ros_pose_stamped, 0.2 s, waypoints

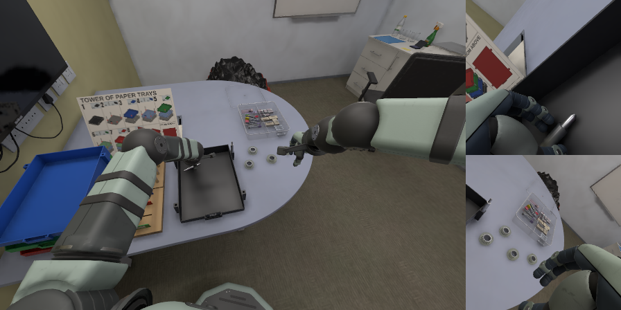R 503 -99 309, 0 0 -100, 100 10 0, 30, tips 13 18 105, 20 60 105, 5 61 105, -9 34 55. L 629 305 19, 0 -1 -100, -74 -67 0, 26, tips 13 -20 104, 20 -59 105, 5 -59 105, -8 -34 55. Base. Camera 133 15 707, 65 12 -75, 19 -98 0
right_pose: {position: {x: 0.5034, y: -0.0988, z: 0.3089}, orientation: {x: 0.671, y: 0.741, z: -0.002, w: 0.001}}
right_gripper: {position: 0.0298}
right_thumb: {thumb_x: 0.0127, thumb_y: 0.0180, thumb_z: 0.1045}
right_index: {index_x: 0.0195, index_y: 0.0602, index_z: 0.1052}
right_middle: {middle_x: 0.0051, middle_y: 0.0605, middle_z: 0.1053}
right_ring: {ring_x: -0.0086, ring_y: 0.0342, ring_z: 0.0553}
left_pose: {position: {x: 0.6287, y: 0.3054, z: 0.0187}, orientation: {x: 0.915, y: -0.404, z: 0.005, w: 0.005}}
left_gripper: {position: 0.0260}
left_thumb: {thumb_x: 0.0127, thumb_y: -0.0200, thumb_z: 0.1045}
left_index: {index_x: 0.0197, index_y: -0.0585, index_z: 0.1050}
left_middle: {middle_x: 0.0055, middle_y: -0.0587, middle_z: 0.1055}
left_ring: {ring_x: -0.0081, ring_y: -0.0337, ring_z: 0.0553}
base: {forward: 0.0000, left: 0.0000, turn_left: 0.000}

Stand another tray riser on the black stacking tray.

right_pose: {position: {x: 0.5030, y: -0.0990, z: 0.3091}, orientation: {x: 0.671, y: 0.741, z: -0.002, w: 0.001}}
right_gripper: {position: 0.0301}
right_thumb: {thumb_x: 0.0128, thumb_y: 0.0178, thumb_z: 0.1045}
right_index: {index_x: 0.0196, index_y: 0.0604, index_z: 0.1049}
right_middle: {middle_x: 0.0051, middle_y: 0.0607, middle_z: 0.1053}
right_ring: {ring_x: -0.0086, ring_y: 0.0344, ring_z: 0.0555}
left_pose: {position: {x: 0.6277, y: 0.3050, z: 0.0129}, orientation: {x: 0.915, y: -0.404, z: 0.005, w: 0.004}}
left_thumb: {thumb_x: 0.0128, thumb_y: -0.0198, thumb_z: 0.1045}
left_index: {index_x: 0.0197, index_y: -0.0579, index_z: 0.1050}
left_middle: {middle_x: 0.0054, middle_y: -0.0582, middle_z: 0.1055}
left_ring: {ring_x: -0.0081, ring_y: -0.0339, ring_z: 0.0556}
